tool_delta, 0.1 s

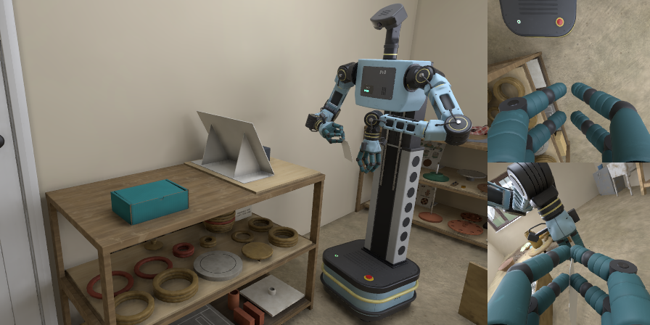R 460 366 1690, 44 15 -88, -82 47 -33, 0, tips 19 -5 130, 19 9 130, -19 8 131, -19 -5 131. L 549 474 1537, 0 100 0, 48 0 -88, 4, tips 19 10 131, 19 -10 131, -19 -10 131, -19 10 131. Base. Camera 565, 1 28 96, 100 -2 0

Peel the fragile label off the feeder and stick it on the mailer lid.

R500500500500500500501t500502499i500496498m500495498r500505498 L500500500500500500501i500500500m500500500r500500500 B498507500
